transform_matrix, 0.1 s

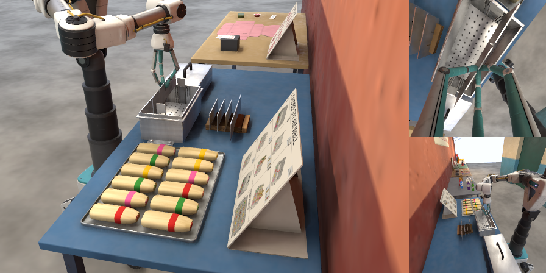R 392 -88 165, -3 1 -100, -99 -15 3, 0, tips 0 -6 199, 4 3 199, -4 3 199. Base. Camera 1038 -1284 689, -33 81 -49, 93 37 -1
matrix: 0.153 -0.988 -0.028 0.392 -0.988 -0.154 0.014 -0.088 -0.019 0.026 -0.999 0.165; gripper: 0.000; thumb: 0.000 -0.006 0.199; index: 0.004 0.003 0.199; middle: -0.004 0.003 0.199
base: 0.000 0.000 0.000

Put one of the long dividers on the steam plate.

matrix: 0.154 -0.988 -0.018 0.392 -0.988 -0.154 0.000 -0.088 -0.002 0.018 -1.000 0.154; gripper: 0.018; thumb: 0.000 0.010 0.192; index: -0.015 -0.009 0.190; middle: 0.014 -0.008 0.190
